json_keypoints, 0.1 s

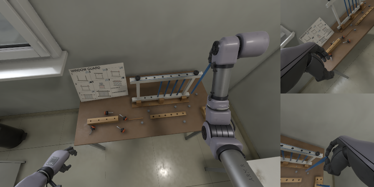R 609 -395 542, 0 0 -100, 94 -35 0, 0, tips 14 36 109, 22 56 111, 5 45 62, -12 43 56, -28 40 51. L 288 345 263, 0 0 -100, -97 26 0, 41, tips 15 -19 124, 23 -74 125, 5 -75 126, -11 -40 66, -27 -38 59. Base. Head -6 60. Camera 226 -7 990, 50 -6 -87, -11 -99 0
{"right": {"points": [608.8, -394.9, 662.1, 599.9, -391.4, 542.1, 618.6, -398.3, 542.2], "thumb": [14.4, 35.6, 108.5], "index": [21.6, 55.6, 110.6], "middle": [5.0, 44.9, 62.3], "ring": [-11.8, 42.7, 55.5], "little": [-27.7, 40.0, 50.5]}, "left": {"points": [288.0, 345.6, 382.7, 258.8, 353.0, 262.6, 317.6, 337.3, 262.8], "thumb": [15.4, -18.8, 124.0], "index": [22.9, -74.2, 125.1], "middle": [5.0, -75.1, 125.6], "ring": [-11.3, -40.0, 65.6], "little": [-27.1, -37.7, 59.2]}, "base": [0.0, 0.0, 0.000], "head": [-0.111, 1.046]}

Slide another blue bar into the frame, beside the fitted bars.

{"right": {"points": [625.6, -357.1, 700.4, 616.2, -354.4, 580.4, 635.4, -360.0, 580.4], "thumb": [18.7, 51.8, 99.8], "index": [20.6, 39.1, 99.0], "middle": [5.0, 44.9, 62.7], "ring": [-11.6, 42.6, 55.8], "little": [-27.4, 39.5, 51.0]}, "left": {"points": [288.3, 345.7, 382.8, 259.2, 353.0, 262.7, 317.8, 337.2, 262.9], "thumb": [15.3, -18.9, 124.0], "index": [23.2, -74.4, 125.2], "middle": [5.0, -75.6, 125.6], "ring": [-11.6, -39.9, 65.0], "little": [-27.1, -37.6, 59.3]}}
